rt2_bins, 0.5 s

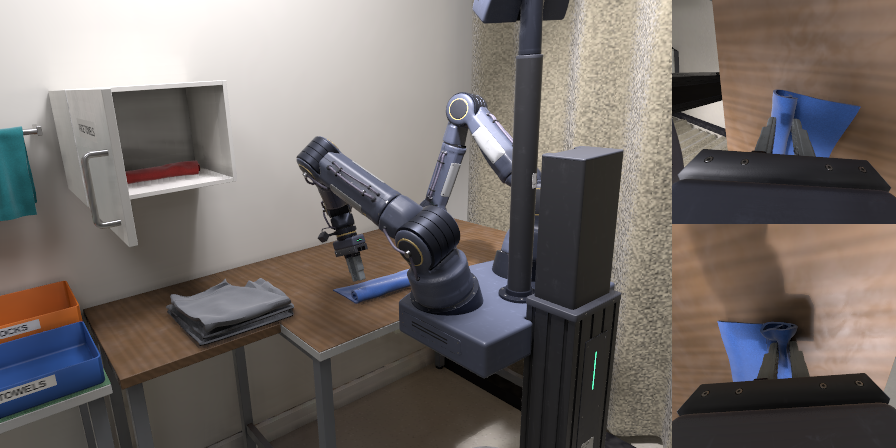R 419 -113 24, 19 1 -98, -98 -2 -19, 15. L 459 110 69, -37 -2 -93, 93 4 -37, 22. Base. Camera -726 942 665, 81 -52 -28, -55 -83 -6

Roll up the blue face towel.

0 128 128 128 128 128 128 227 109 127 126 132 63 127 173 128 128 128
